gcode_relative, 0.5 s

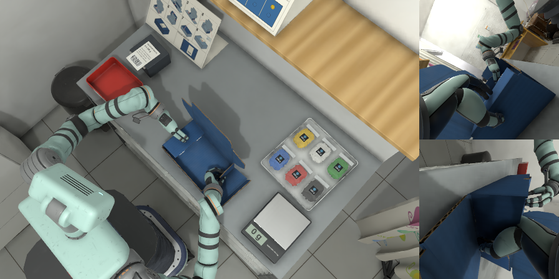R 500 -108 19, 69 -13 -71, 9 99 -10, 0, tips 12 31 104, 18 40 105, 2 41 103. L 486 99 73, 22 -41 -88, 3 91 -42, 42, tips 13 -12 105, 18 -67 105, 4 -66 105. Base. Camera 257 -369 1511, 20 25 -95, 73 -68 -3

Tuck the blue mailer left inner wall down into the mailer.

T1 G91 G1 X0.0 Y0.0 Z0.0 A0.0 B0.0 C0.0 S0.6
T2 G91 G1 X1.8 Y-4.1 Z-12.5 A16.7 B-8.9 C1.0 S40.0
T2 M100 (thumb) -0.2 -1.2 0.0
T2 M100 (index) 0.0 1.5 0.0
